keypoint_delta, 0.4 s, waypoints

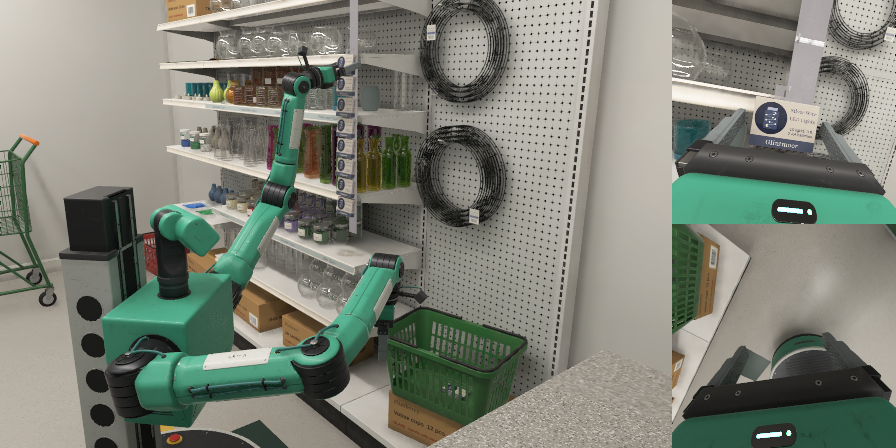R 122 670 1302, 0 100 0, -14 0 -99, 110. L 34 -31 1930, 76 -29 58, 60 0 -80, 110. Camera 1228, 0 26 97, 100 0 0

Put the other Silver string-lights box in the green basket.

R500500500500500500500500500 L500500499479500528521499472
